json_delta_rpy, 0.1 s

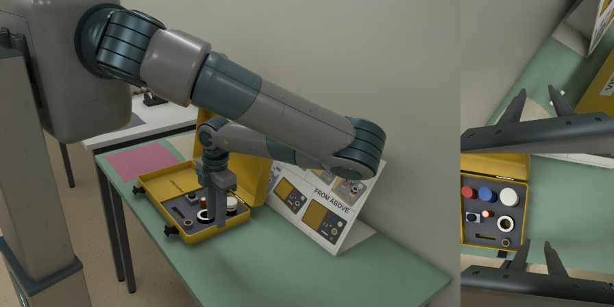R 281 -212 114, 0 0 -100, -18 -98 0, 38. L 726 148 145, 12 -24 -96, -85 -53 2, 59. Base. Camera -258 -808 743, 62 63 -47, 71 -70 1

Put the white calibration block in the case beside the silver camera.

{"right": {"position": {"x": 1.5, "y": -8.6, "z": 1.4}}, "left": {"position": {"x": -2.2, "y": 3.7, "z": -3.0}, "rotation": {"roll": -0.8, "pitch": -0.4, "yaw": -3.1}, "grip": 0.44}}
